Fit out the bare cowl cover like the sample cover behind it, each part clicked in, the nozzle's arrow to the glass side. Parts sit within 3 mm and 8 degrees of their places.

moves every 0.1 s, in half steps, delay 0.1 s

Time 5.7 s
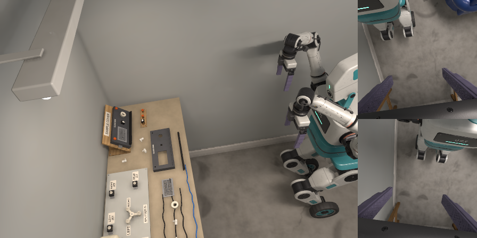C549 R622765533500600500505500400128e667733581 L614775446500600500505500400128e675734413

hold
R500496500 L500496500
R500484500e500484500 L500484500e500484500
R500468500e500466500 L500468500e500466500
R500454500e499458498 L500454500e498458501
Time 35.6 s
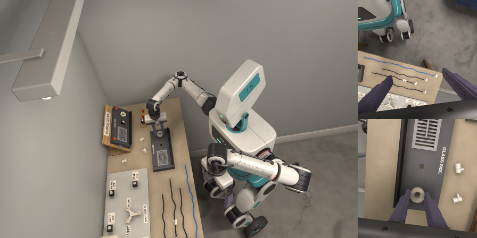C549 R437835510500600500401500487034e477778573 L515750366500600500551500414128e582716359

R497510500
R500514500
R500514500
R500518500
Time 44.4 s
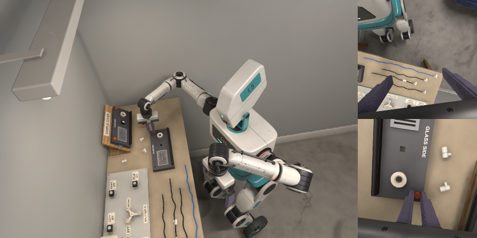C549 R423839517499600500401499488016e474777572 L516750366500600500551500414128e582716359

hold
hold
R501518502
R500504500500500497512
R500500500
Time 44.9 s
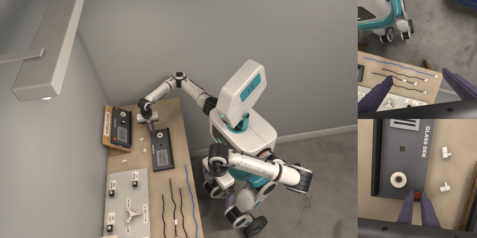C549 R423839516499600500401499487016e475778572 L515750366500600500551500414128e582717359

hold
hold
R500496500
R500478500
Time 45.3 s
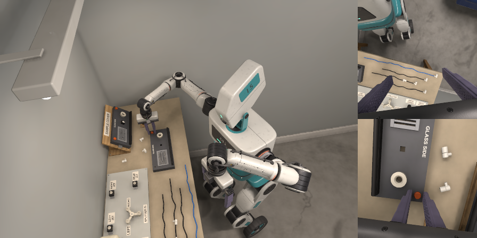C549 R423839517500600500401500487028e474778572 L515750366500600500551500414128e582717359

R496460505
R482454526
R466460549500498500511
R455478567
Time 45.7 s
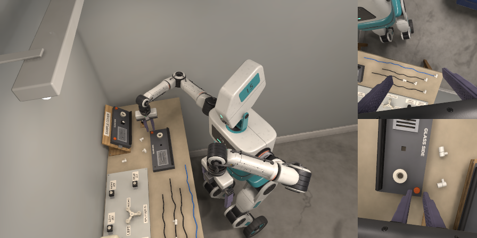C549 R420831520500600500401500487028e475777572 L515750366500600500551500414128e582716359

R448494575
R446502576
R450506571501498502500
R463510554
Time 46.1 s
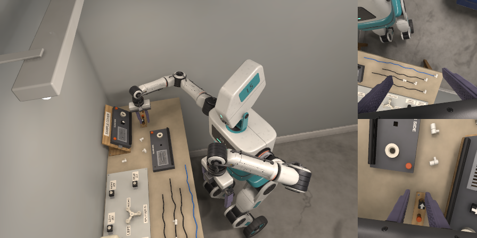C549 R410829535500600499401500487039e474777572 L515750366500600500551500414128e582716359

R474512536
R487508517
R496504505
hold
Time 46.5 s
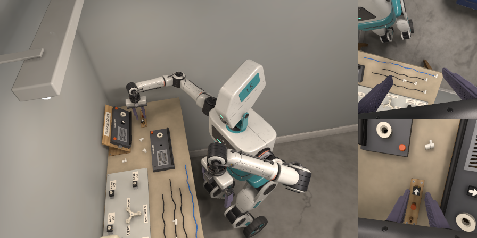C549 R404831543500600500401500486039e474777571 L515750366500600500551500414128e582716359

hold
R503514498500502500500
R505528496
R504530499
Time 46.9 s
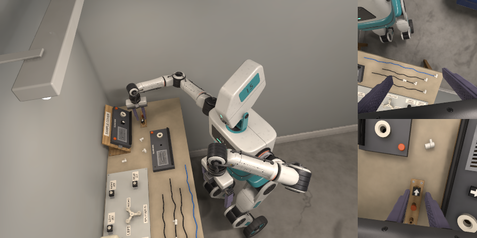C549 R405834543500600500401500487039e474777571 L515750366500600500551500414128e582716359

R502526499500502500500
R502520499
R500512500
hold
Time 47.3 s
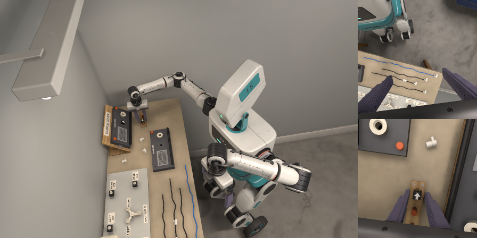C549 R405839543500600500401500487039e475778572 L515750366500600500551500414128e582716359

hold
R500500500500500500461
hold
hold
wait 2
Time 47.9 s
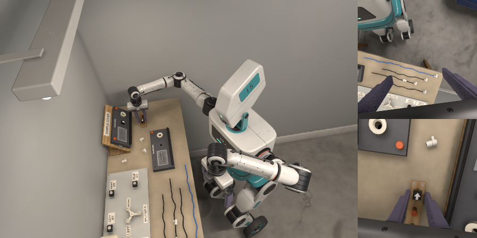C549 R405839543500600500401500487026e475778572 L515750366500600500551500414128e582716359

hold
R500496500
R500476500
R500454497500502500500
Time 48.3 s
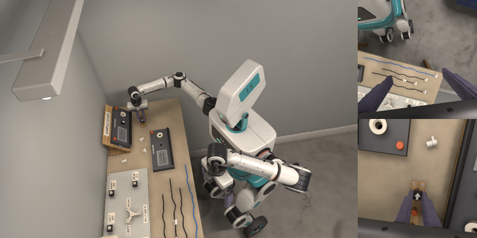C549 R405837543500600500401500487020e475778572 L515750366500600500551500414128e582716359

R503446493500514500500
R507448490500528500500
R516460478500534500500
R523472466500536500500
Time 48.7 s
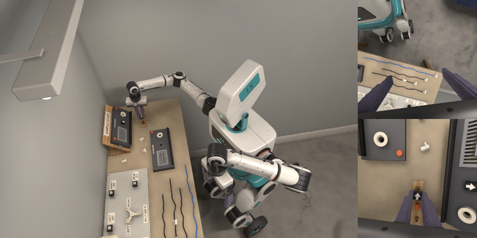C549 R406827541499600500400499502020e474777571 L515750366500600500551500414128e582716359

R527486458499536498500
R529496454499536498500
R529500454499536498500
R529500454499536498500
